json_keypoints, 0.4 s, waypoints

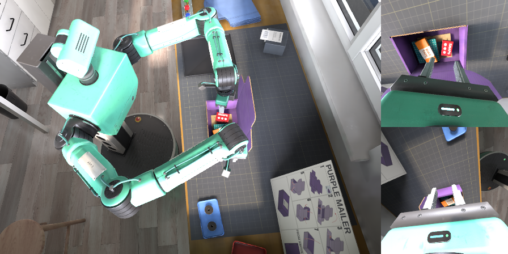R 677 -118 221, -1 0 -100, -96 -28 1, 38. L 588 134 159, 1 0 -100, -6 100 0, 50. Base. Camera 700 -398 1101, -21 37 -90, 94 33 -8
{"right": {"points": [678.3, -118.0, 341.0, 704.7, -109.6, 220.7, 648.9, -125.7, 221.4]}, "left": {"points": [586.9, 134.0, 279.0, 585.9, 168.6, 158.9, 589.9, 98.8, 159.1]}, "base": [0.0, 0.0, 0.000]}

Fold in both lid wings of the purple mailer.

{"right": {"points": [680.6, -114.1, 341.9, 707.0, -105.9, 221.6, 651.3, -122.0, 222.3]}, "left": {"points": [564.9, 188.5, 310.9, 577.6, 217.1, 190.7, 553.9, 157.7, 191.1]}, "base": [-0.1, 0.0, 0.000]}
